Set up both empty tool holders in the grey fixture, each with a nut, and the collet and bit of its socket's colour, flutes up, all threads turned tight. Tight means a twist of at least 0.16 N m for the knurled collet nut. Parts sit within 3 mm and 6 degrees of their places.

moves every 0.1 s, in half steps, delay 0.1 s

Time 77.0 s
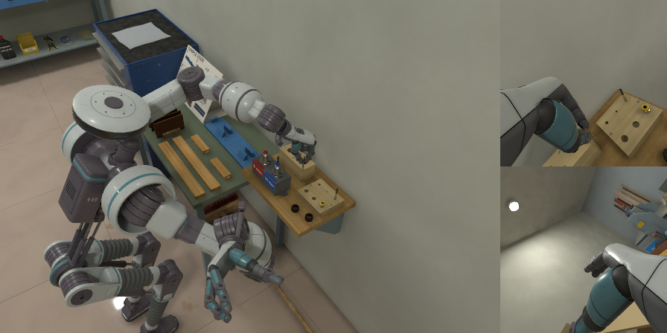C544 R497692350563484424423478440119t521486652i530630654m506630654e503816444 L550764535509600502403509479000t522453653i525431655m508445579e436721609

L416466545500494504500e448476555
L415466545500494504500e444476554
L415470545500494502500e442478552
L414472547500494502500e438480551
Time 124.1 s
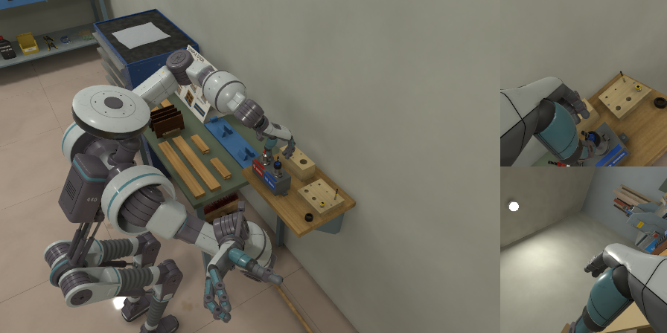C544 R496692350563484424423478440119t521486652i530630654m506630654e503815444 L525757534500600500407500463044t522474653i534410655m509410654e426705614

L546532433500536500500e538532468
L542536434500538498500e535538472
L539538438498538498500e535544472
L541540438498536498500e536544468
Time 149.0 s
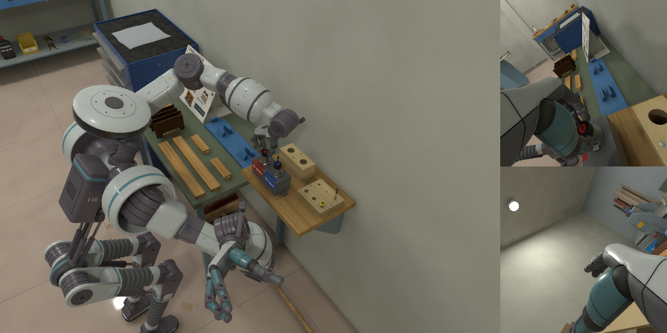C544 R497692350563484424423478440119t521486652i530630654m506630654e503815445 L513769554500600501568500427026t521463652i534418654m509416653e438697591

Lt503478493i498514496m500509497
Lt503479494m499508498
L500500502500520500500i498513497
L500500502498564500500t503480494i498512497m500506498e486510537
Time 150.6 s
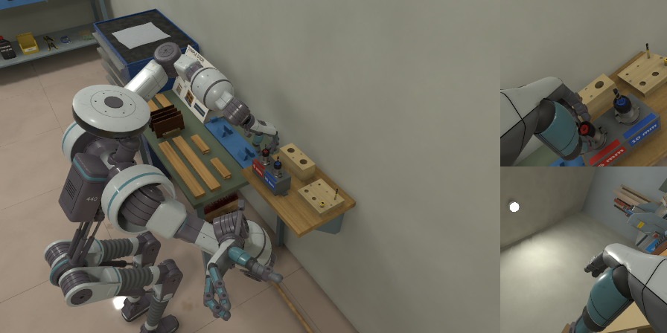C544 R496691350563484424423478440119t521486652i530630654m506630654e503815445 L512769555501600500414501449028t522466653i534418655m508417653e411704629

L504500498500390500500t501503499i499495499m500495500e577474408
L502502502502388502500t500508500i500493500m500493501
L502500500502388502500t499500500i500505500m501501501e569488407
L502500498502388502500t500501500i500504500m501505501e560490410
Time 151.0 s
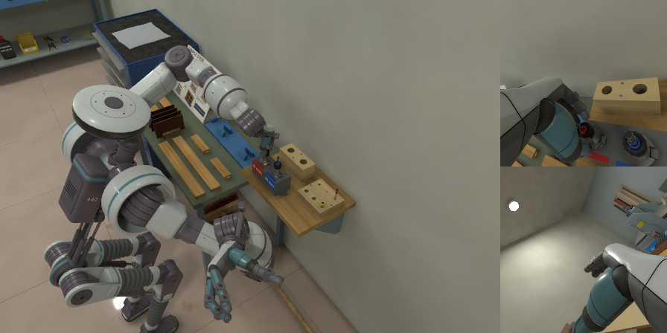C544 R497692350563484424423478440119t521486652i530630654m506630654e503815445 L512769555501600499467499406036t522469653i533413654m508413654e425699612

L500498498504388502500t500499500i500506500m501509500e553504423
L500500498502388502500i500504500m500505500e544498426
L500502500502416502500t500498500i500501500m500500499e527484441
L500498498502498502500t501489498i499505498m499503498e503498492
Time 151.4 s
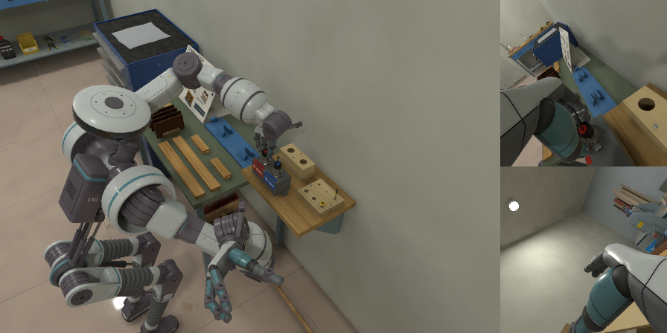C544 R497692350563484424423478440119t521486652i530630654m506630654e503815444 L512769555501600500548499412031t521470653i534419655m509418655e436699596

L500498498500574502500t502480495i499508497m499508497e483518544
L498500500500606500500t502478493i499511496m499511496e468520569
L498498502500612498500t501481495i499511497
L500498500500612498500t500481495i498512497
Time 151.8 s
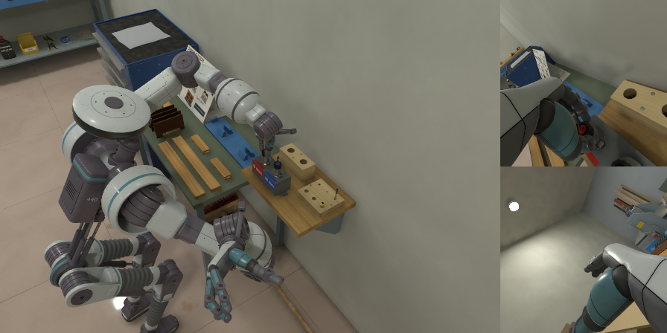C544 R497692350563484424423478440119t521486652i530630654m506630654e503815444 L513769554500600500517500401024t523464652i534420654m508420654e434700601

L500498500500610498500i498511497m500509497e432498583
L500498502498610498500t500482495i499510497m500508497
L498500502498610498500t500488497i499506498m500505498e421524594
L498500502498608498500t500497500i500501500m500501500
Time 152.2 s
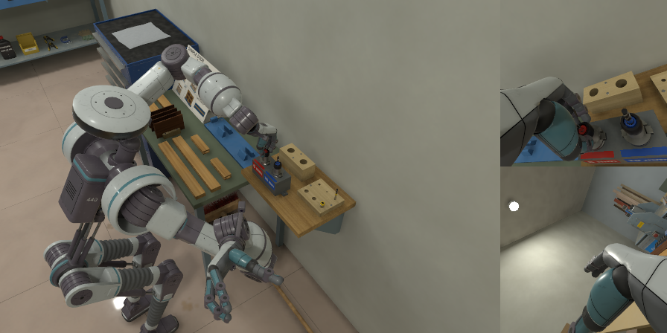C544 R497692350563484424423478440119t521486652i530630654m506630654e503815444 L512769554500600501431501427024t522465653i534421654m508420654e420701618

L500498502498586498500t501500500i500499500m500499500e438536570
L502500502496510500500t500501500
L502500500496436500500i500499500m500499500e537474456
L502502496500400500500t499500500m500498500
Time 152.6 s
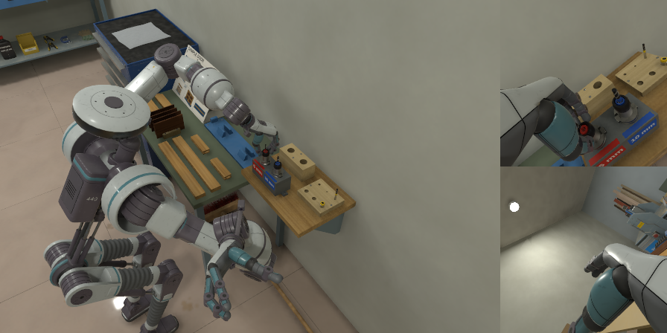C544 R496691350563484424423478440119t521486652i530630654m506630654e503815444 L512769555500600500412500452027t523467653i534419654m508419654e411706630

L502500496502390500500t500503500i499496500m500496500e574470412
L502500500502388500500t500507500i499491500m500492500
L500500502502388502500t499499500i500499500m501498500e569484407
L500502500502390502500t499495500i500499500m501498500e557472404
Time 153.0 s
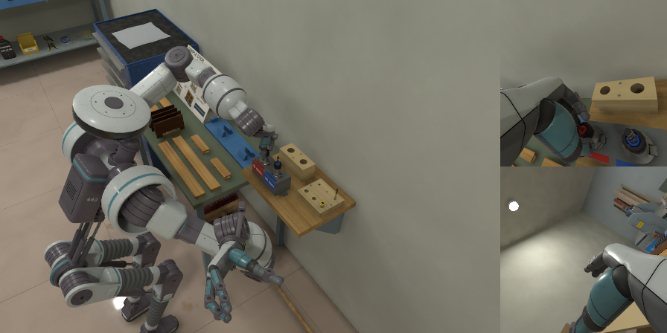C544 R497692350563484424423478440119t521486652i530630654m506630654e503815445 L512769555501600499474499404038t522471653i533413654m508413654e425701613

L502498498502390502500t500494500i501500500m501499500e552488415
L502498498502388502500t500499500i500498500e546502427
L502500502502404502500t501496499i500503500m500503500e533492437
L500500502502482502500t501487497i499509499m499507499e510500485
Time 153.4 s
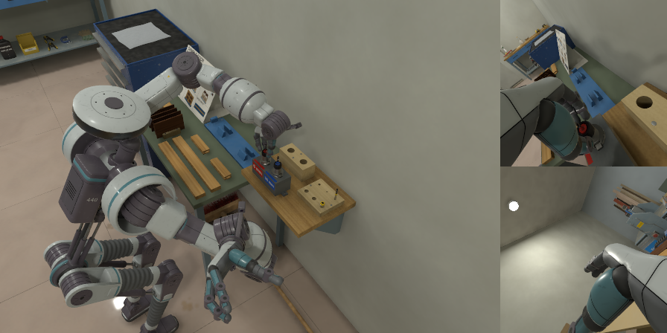C544 R497692349563485424423478440119t521486652i530630654m506630654e503815444 L512769554501600500552499415033t521466653i534413655m509412654e436698597

L498498500502564502500t502478494i499513497m499511497e486514537
L496500500500602500500t502478493i499511497m499510497e472526567
L498500502500610500500t502478493i499512497m500510497
L500500504500612498500t501479493
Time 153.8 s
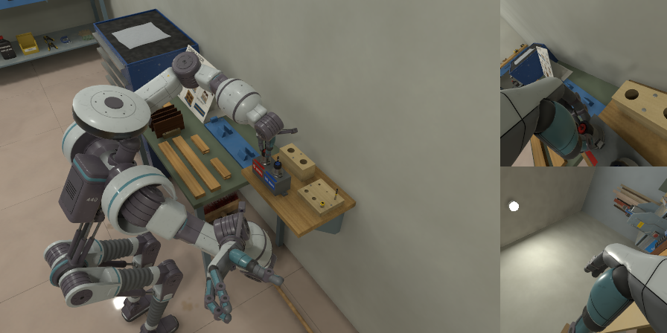C544 R497692349563484424423478440119t521486652i530630654m506630654e503815445 L512769554500600500511500401024t522462652i534419654m508417653e434700601

L500500504498612498500i498511497m500508497e430494585
L500500504498612500500t501480494i498509498
L500500504498610498500t501485496i499506498m500505498e424520590
L500500504498608498500t500495499i500502500m500502500
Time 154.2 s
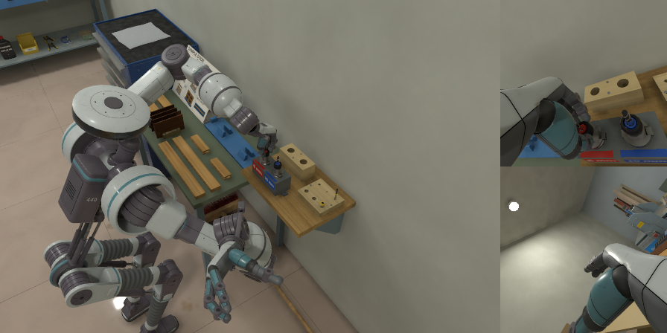C544 R496692349563484424423478440119t521486652i530630654m506630654e503815445 L512769554499600501434500425023t522462653i533419654m508418653e421701617

L500500504498596498500t500500499i501500500m500499500e431542579
L502500504498526498500t500501500
L504502502498448498500i500499500m500499500e530480465
L504502496498406500500t499500500m500498500
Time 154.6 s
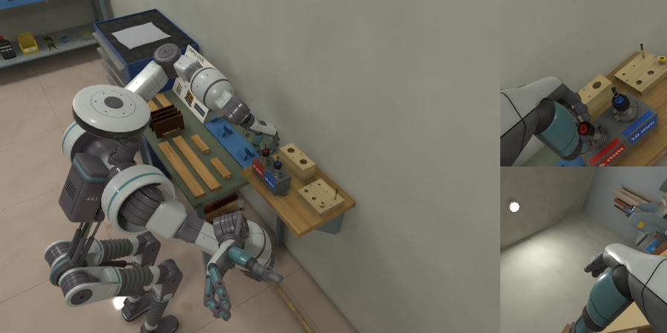C544 R496691350563484424423478440119t521486652i530630654m506630654e503815444 L512769555500600501408501461027t523465653i534418655m508417653e410706630

L504500496500392500500t500501499i499497499m500496500e574468412
L504502498502388500500t501506500i500493500m500493501
L502500500502388502500t500502500i499500500m501499501e571484407
L500502500502390502500t499502501i500503501m501503501e559474404
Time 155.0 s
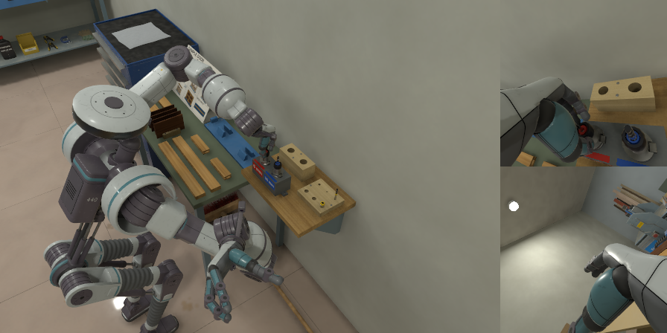C544 R497692350563484424423478440119t521486652i530630654m506630654e503815445 L512769554501600499470499405036t522469653i534414654m508412654e424701614

L500498500502390502500t499501500i500504500m500508500e552484413
L500498498502390502500t500501500i500505500m500505500e548504427
L502500500502396504500i500504500m500505500e536494434
L502502500502464504500t500495499i500503499m500501499e513498473
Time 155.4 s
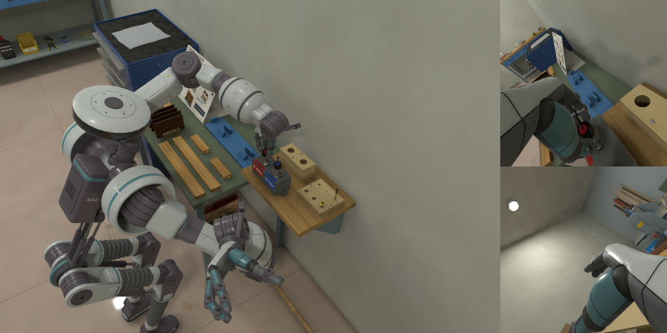C544 R497692349563485424423478440119t521486652i530630654m506630654e503815444 L512769554501600500549499413032t521470653i534418655m509418655e435698597

L500500498500550502500t501486498i499505498m500505498e487506527
L498500500500598500500t502478495i499509497m499509496e473524565
L498496500500610498500t502478494i498511497m499510496
L500498502500612498500t501479494i498513497m499511496
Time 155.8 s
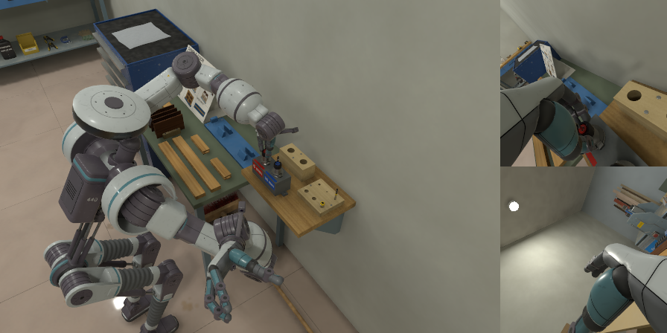C544 R496692349563484424423478440119t521486652i530630654m506630654e503815444 L512769554500600500515500401024t522464652i534420654m509420654e435700600

L500498502500612498500t501481495i498512497m500510497
L500498500498610500500t501482495i499510497m500508497e430504585
L500498502498610500500t501485496i499508498m500507498
L500498502498608498500t500494499i499503499m500503499e422528590
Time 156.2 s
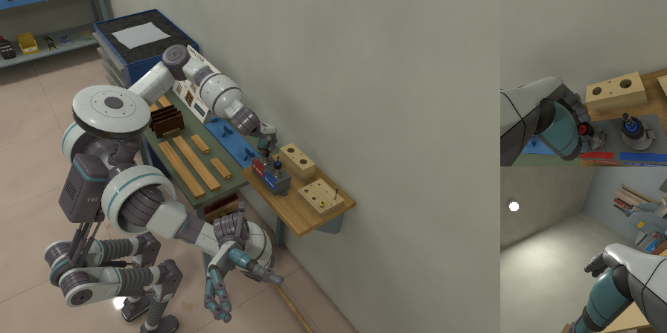C544 R497692350563484424423478440119t521486652i530630654m506630654e503815444 L512769554500600501446501416024t522464653i534421654m508420654e422700616

L498500502496602498500t500500499i499500500m500500499
L500498502496542498500t500500499i500499500m500499500
L502500502496462498500t500501500e519486478
L502500496498412500500i500499500m500499500
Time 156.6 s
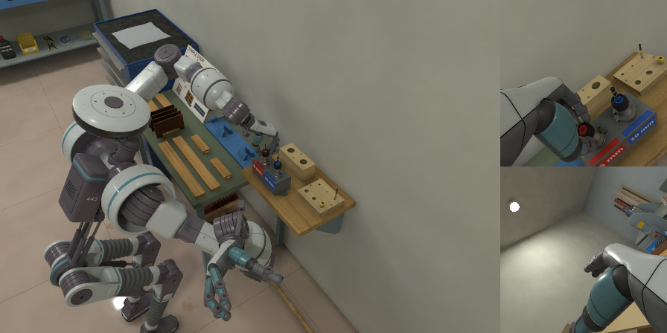C544 R496691350563484424423478440119t521486652i530630654m506630654e503815444 L512769555501600500409501458027t522467652i533419655m508420654e410707630

L503500494500394502500t500501500i500498500m500497500e572464413
L502502498502388502500t500505500i500492500m500493500
L500502502502388502500t500503500i500494500m501496500e573486407
L500502502502388502500t500496500i500504500m501499500e561474404
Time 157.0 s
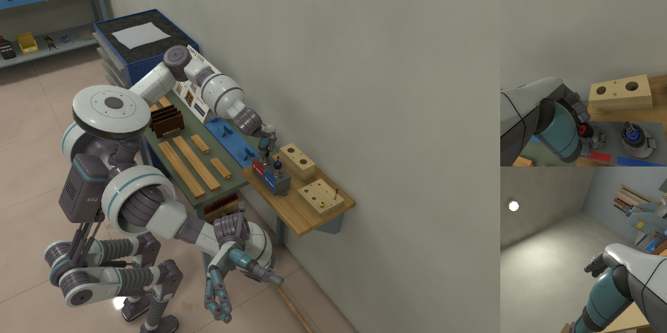C544 R497692349563484424423478440119t521486652i530630654m506630654e503815444 L513769554501600499456500410032t522468653i534417655m508416654e423701615

L502498500502388502500t500495500i500505500m501500500e557482408
L502498498504390502500i500506500e549502425
L500502500502390504500t500500501i500501500m499500500e540498430
L500500500500418502500t501491498i499505499m499505499e524486446
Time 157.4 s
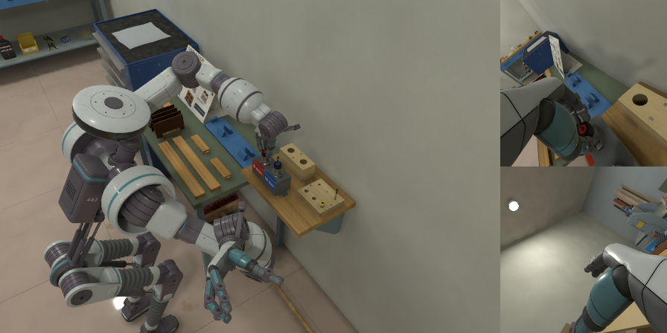C544 R496692349563485424423478440119t521486652i530630654m506630654e503815445 L512769554501600500536499407030t521466653i534418655m509414654e435698598

L500498500500462502500t502481495i499509497m499510497
Lt502477492i498512496m500511496
Lt501483495i499510497m500507497
Lt501481494i498512497m500509497
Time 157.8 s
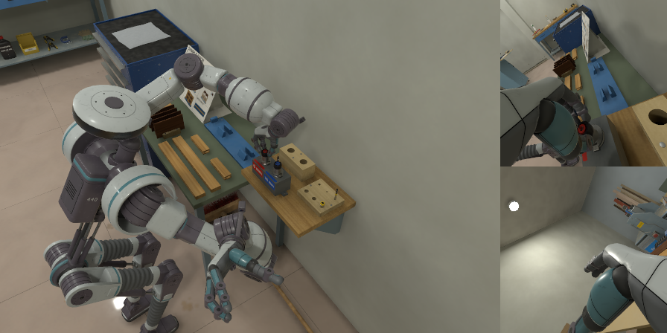C544 R497692350563484424423478440119t521486652i530630654m506630654e503815445 L513769555500600500568500426024t522463652i534420654m509417653e438697591

hold
L500500500500528500500t501482495i498511497e494504513
L500500500502572500500m500508498e485516541
L498500498500602500500t501483495i498510497
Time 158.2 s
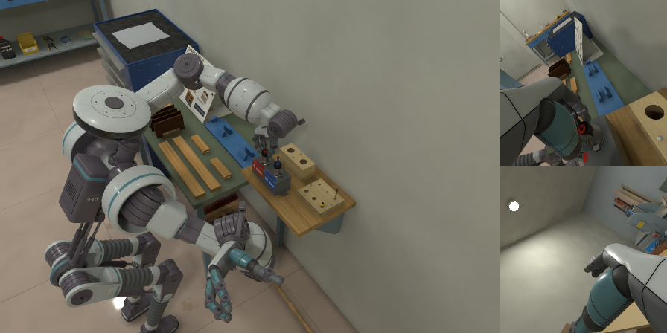C544 R497692350563484424423478440119t521486652i530630654m506630654e503815444 L513769555500600500556500417024t522463652i534421654m509418653e438697592

L498500500500610498500t501484495i499509497m500507498
L498500500500612498500t501485496e442480570
L498500500500612500500i499508498m500506498e439498582
L498500502498612500500t499486496
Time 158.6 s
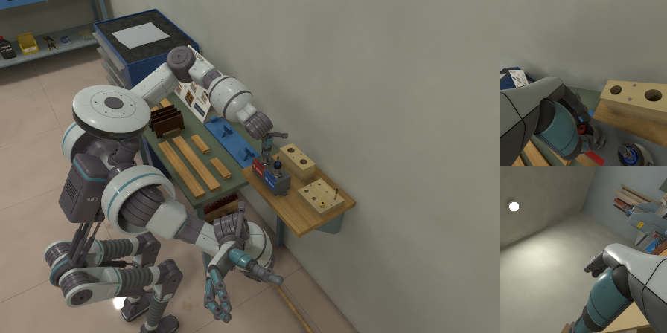C544 R496692350563484424423478440119t521486652i530630654m506630654e503815444 L512769554500600501478501402024t524463653i534421654m509418654e429696605

L500500502498612498500i498507498m500504498
L500500502498610498500t498494498i499503499m500502499e423536596
L498502502498606500500t499501500i501499500m500499500
L498502504t497502500i501498500e454528553
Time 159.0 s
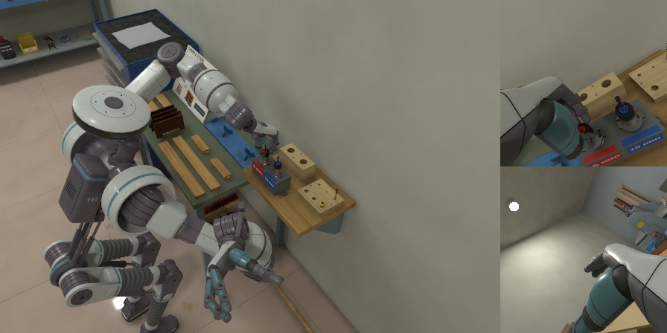C544 R497692350563484424423478440119t521486652i530630654m506630654e503815444 L513769554500600502414501449022t528462652i533422654m509419653e415701624

L499502506496478498500i501497500m500499500e507490489
L502502500498418498500t497501500m500499500
L502502496500396500500t498501500i500498500m500498500e567466419
L504502498502390500500t499505500i500494500m500494500
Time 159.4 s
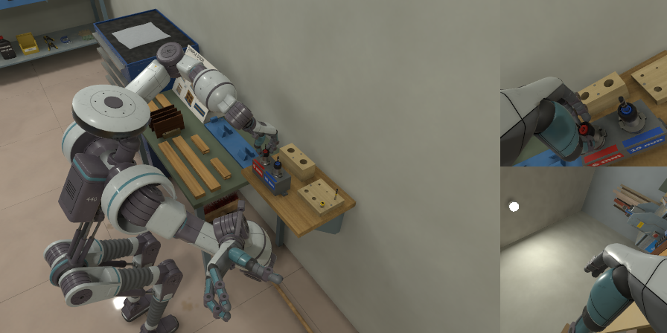C544 R496692350563484424423478440119t521486652i530630654m506630654e503815445 L512769554501600500428500431028t524466653i535419654m509417653e415702624

L502500500502388500500t499507500i499490500m500492501e572490411
L500500500502388502500t497498500i499503500m500502501e567490409
L500498500502390502500i499503500m500506501e560496414
L502498498504390502500t499496500i500508500m500510500e553508425
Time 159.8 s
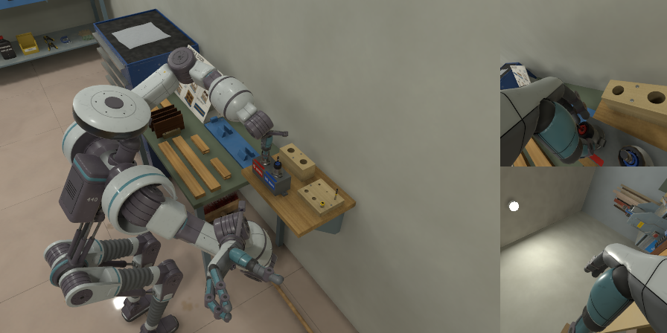C544 R497692350563484424423478440119t521486652i530630654m506630654e503815445 L512769555501600499492499400039t523471653i534412654m509411654e429699606

L502500498502390502500t500497500i500503500m500504500e542496426
L502502500502430502500i500500501m501500500e520484450
L500500500502516502500t500499500i499500500m500502499e498500504
L498500498500584502500t501490498i499505499m500507498e480518550
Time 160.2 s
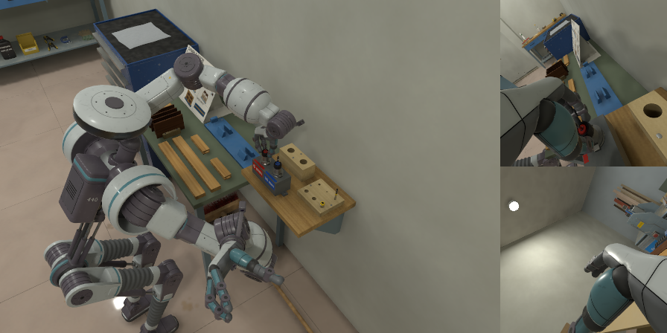C544 R497692350563485424423478440119t521486652i530630654m506630654e503815445 L513769555501600500559500419028t521466653i534418655m509417655e437697593

L498500500500608500500t502482495i499510497m499512496e466518571
L500500502498610498500t502480494i499512496
L502500500498610498500t500481495i499511497m500510497
L502500500500610498500t496485496i499508498m501506498e432500583
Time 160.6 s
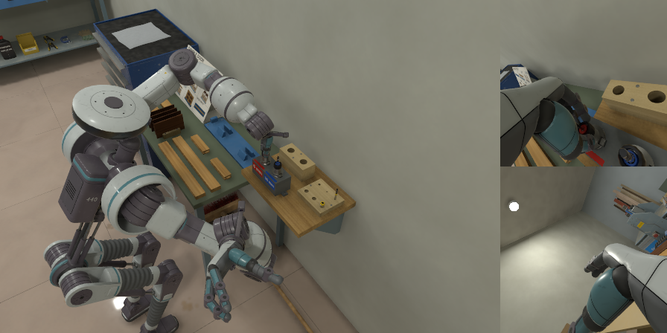C544 R496692350563484424423478440119t521486652i530630654m506630654e503815445 L512769554500600500482500402023t526464653i533420654m508422654e430700606

L502500500498612500500t494484495i499509498m501506498e426508586
L502502500500500500500t496491498i499505499m500503499
Lt499500500i500499500m499501500
Lt500501500i500497500
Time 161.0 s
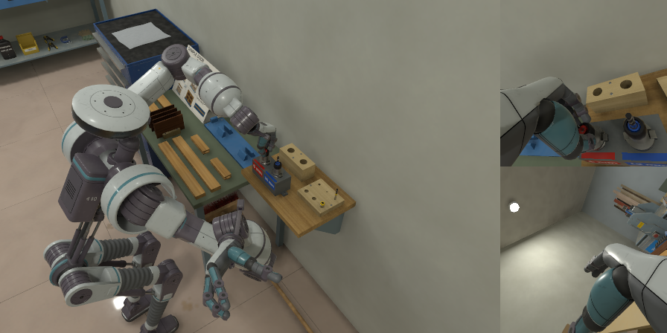C544 R496691350563484424423478440119t521486652i530630654m506630654e503815444 L512769554501600501451501413023t525464653i533422654m508420654e422700617

Lm500501499
Lt501501499i500497500m500500499
Li500498500
Lt499504500i500495500m500496500
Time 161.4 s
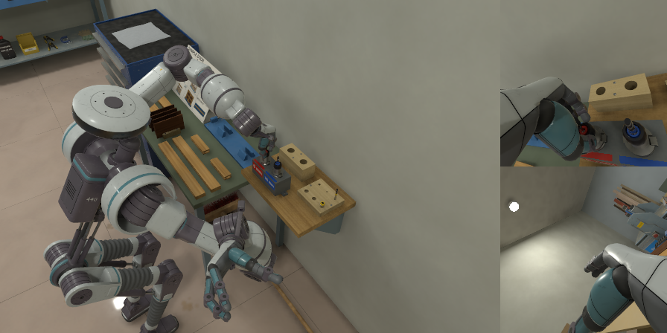C544 R496691350563484424423478440119t521486652i530630654m506630654e503815445 L512769555500600501453501412027t527467653i533419654m508420654e424701615

Lt496508501i500493501m501491501
Lt495508501m501490501
Lt496504500i500496500m501494500
Lt497496500i500502500m501503500
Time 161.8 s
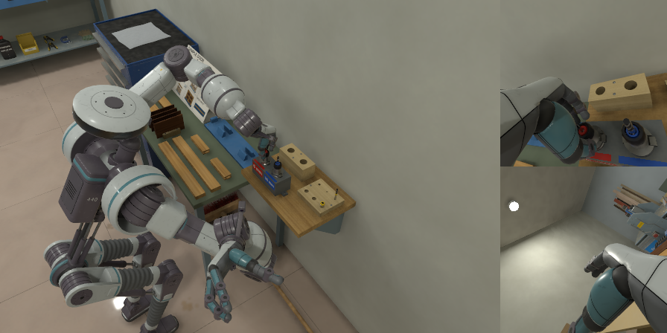C544 R497692350563484424423478440119t521486652i530630654m506630654e503815445 L512769555500600501453501412042t523474653i533412655m508411654e424701615

L498500498498502500500t499491500i500506500m501508500
Lt499488500i500510500m500511500
L498502500498502500500t500498500i500501500m499500500
L500502500498506500500t500493498i500502499m500502499
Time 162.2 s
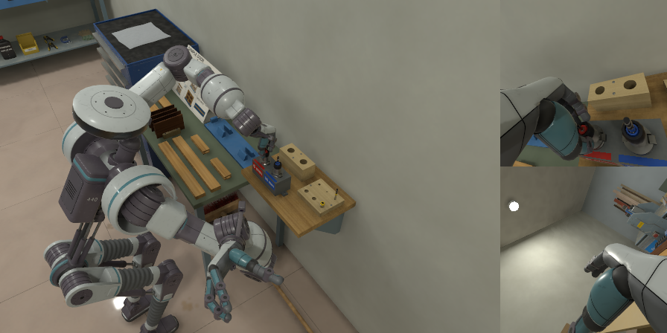C544 R497692350563484424423478440119t521486652i530630654m506630654e503815445 L512769554500600500452501412028t522466654i534418655m509418655e423701615

L500502500500516500500t501484495i499506498m500506497
L500500500500524500500t502475492i499512497m500512496e482498518
L500498502500526500500
L500500502500526500500m499511496
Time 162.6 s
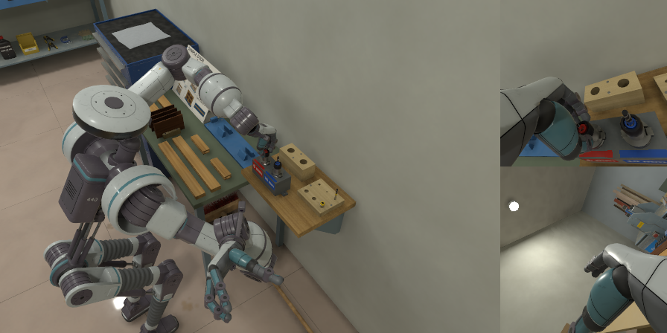C544 R497692350563484424423478440119t521486652i530630654m506630654e503815444 L512769554500600500441500419024t523463652i534419654m509419654e421701618

L500500500500526500500i498511497
L500500500498526498500
L502500500498524498500t498478493
L502500500500522500500e484502516
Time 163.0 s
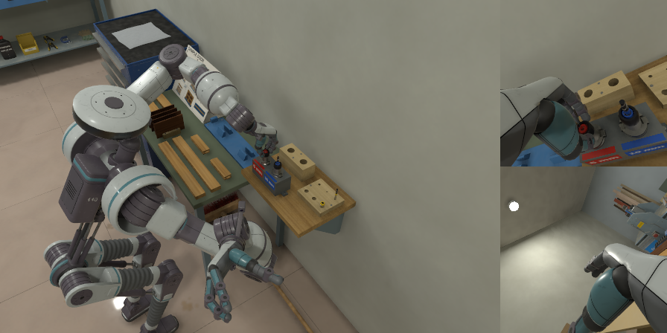C544 R497692350563484424423478440119t521486652i530630654m506630654e503815444 L512769554501600500427501432023t526463652i533419654m508420653e417703622

L502500500500514500500
hold
Lt494478493
L502500498500502500500
L500500500500500500500
Lt493478493
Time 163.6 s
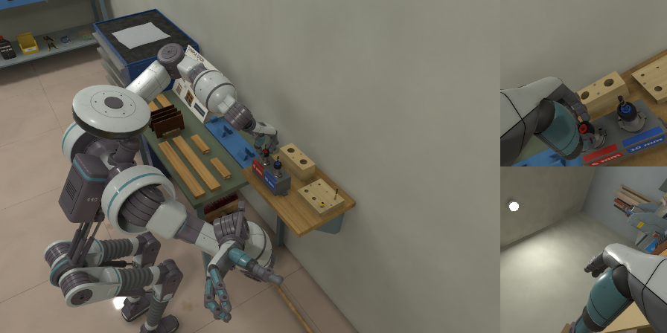C544 R496692350563484424423478440119t521486652i530630654m506630654e503815445 L512769554500600500422501438023t527463652i533419654m508421653e415703625

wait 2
Lt495483495i499509498m501506498
L502500498t497493498i500504499m500502499
Lt500501500i500500499m500499500
Li500499500
Lt500501500m500499500
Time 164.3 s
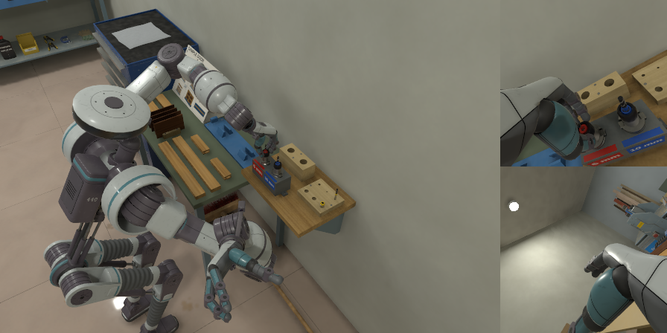C544 R496692350563484424423478440119t521486652i530630654m506630654e503815445 L512769554500600500422500437025t526464653i533418654m507420653e415703624

Li500499500m500499500
Lt500502500i500497500m500497500
Lt498507500i500494500m500493500
Lt496510500i500494500m501491500
Lt496507500m501493501
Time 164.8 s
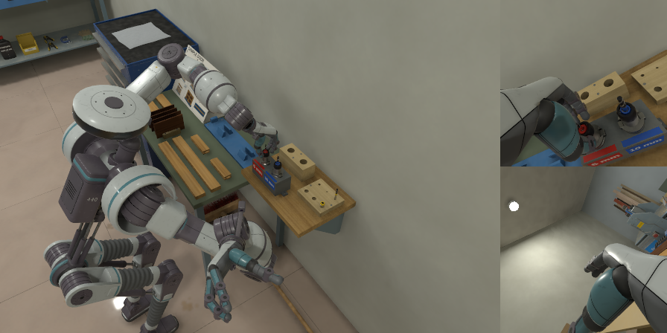C544 R497692350563484424423478440119t521486652i530630654m506630654e503815445 L512769554500600500422501438035t526469653i533413654m507415653e415703624

L500496500t497502500i500499500m501498501
L500476502t498503500i500497500m501497500
L500454502t499506500i500494500m501494500
L500442500t499510500i500490500m500491500e489470495
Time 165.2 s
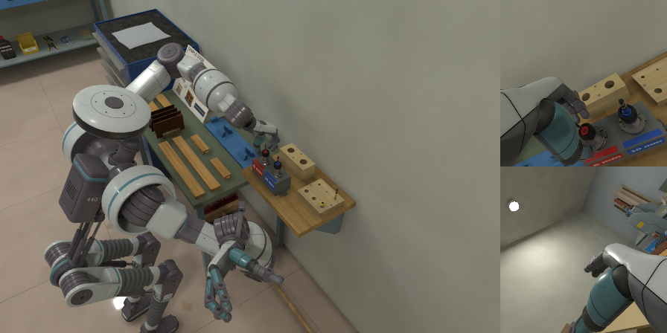C544 R497692350563484424423478440119t521486652i530630654m506630654e503815445 L512766554501600500422501438046t522475653i533409654m509409654e415702624

L496440502498498498500t500511500i500489500m500489500e484470498
L482438516491492491500m500492500e464480520
L464442532484488484500t500505500e439494545
L449448547480486482500e419500559
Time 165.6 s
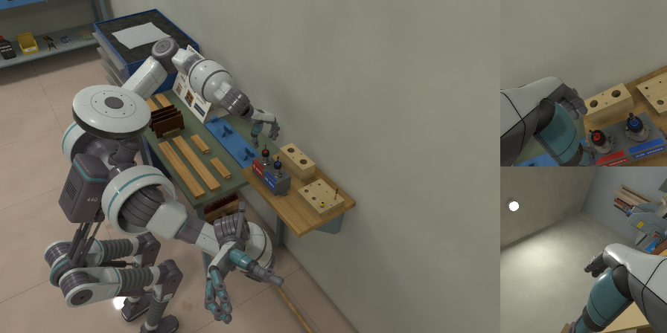C544 R497692349563484424423478440119t521486652i530630654m506630654e503815445 L511754555504600498424501436067t522485653i533398654m509398654e410697626

L442454552480484480500
L440458552480484480500
L438464551480484480500
L435470555480484480500e397522555
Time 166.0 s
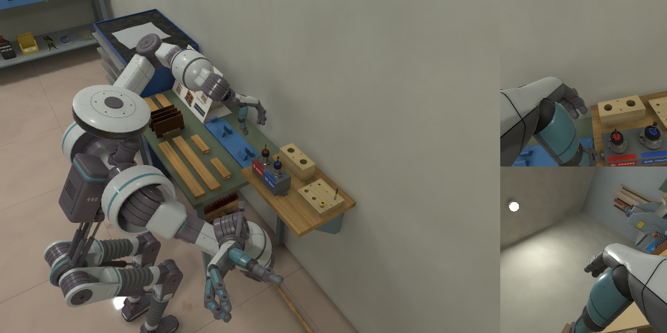C544 R496692350563484424423478440119t521486652i530630654m506630654e503815445 L499744565520597484432503427070t521487653i533397654m509397654e391699639

L435478555480484482500e396528553
L440492550482486482500e404536546
L451506541484488484500e420534533
L473510523e454522519
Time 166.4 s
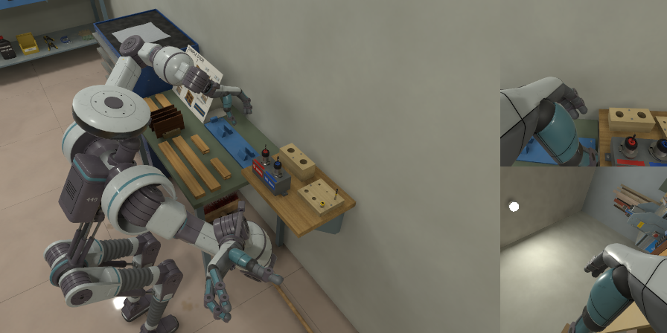C544 R496692350563484424423478440119t521486652i530630654m506630654e503815444 L486739576538589474441502419070t521487653i533397654m509397654e369705650

L493504507496498500500
hold
hold
hold
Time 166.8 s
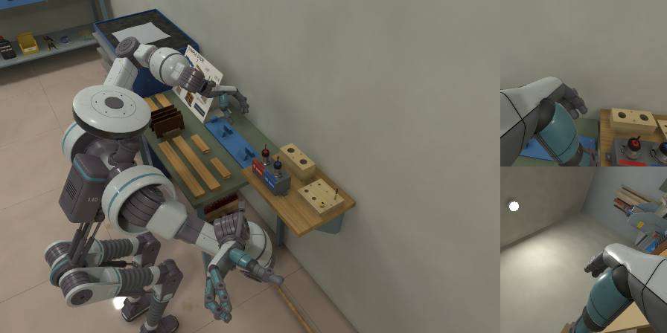C544 R497692350563484424423478440119t521486652i530630654m506630654e503815444 L483740579541586471443500418070t521487653i533397654m509397654e363708652

hold
hold
hold
hold
